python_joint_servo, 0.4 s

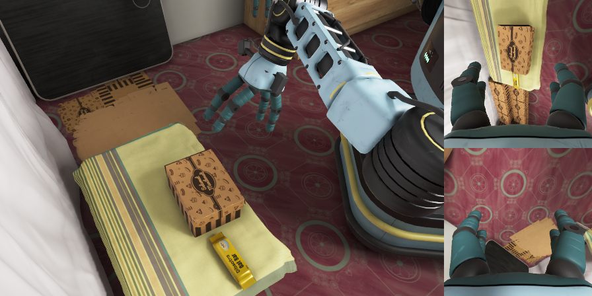R joints -35 121 27 85 116 -81 -81, 480 -441 386, 0 0 -100, 0 100 0, 112, tips 19 -66 131, 19 66 131, -19 66 131, -19 -66 131. L joints 100 34 -87 105 76 -102 102, 510 139 411, 35 24 -91, -75 -51 -42, 112, tips 18 66 131, 19 -66 131, -19 -66 131, -19 66 131. Torso joints 44. Camera 499 608 841, 7 -67 -74, -99 -10 0
right.servo_j([-0.606, 2.107, 0.473, 1.490, 2.024, -1.419, -1.406])
right.gripper.move(0.112)
right.move_thumb(0.019, -0.066, 0.131)
right.move_index(0.019, 0.066, 0.131)
right.move_middle(-0.019, 0.066, 0.131)
right.move_ring(-0.019, -0.066, 0.131)
left.servo_j([1.748, 0.591, -1.525, 1.830, 1.318, -1.775, 1.783])
left.gripper.move(0.112)
left.move_thumb(0.018, 0.066, 0.131)
left.move_index(0.019, -0.066, 0.131)
left.move_middle(-0.019, -0.066, 0.131)
left.move_ring(-0.019, 0.066, 0.131)
torso.move(0.044)

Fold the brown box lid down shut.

left.servo_j([1.750, 0.591, -1.523, 1.829, 1.321, -1.779, 1.781])
left.move_ring(-0.019, 0.067, 0.131)
